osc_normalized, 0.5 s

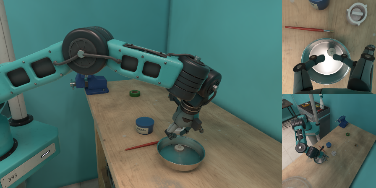R 544 282 66, -24 20 -95, 58 81 2, 16, tips 0 -16 107, 19 85 110, 0 15 109, -19 86 109. Camera 654 -275 432, -37 85 -37, 91 41 3

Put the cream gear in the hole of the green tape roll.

[0.040, 0.034, -0.106, 0.000, 0.000, 0.000, 0.70, 0.000, 0.000, 0.000, 0.000, 0.000, 0.000, 0.000, 0.000, 0.000, 0.000, 0.000, 0.000]
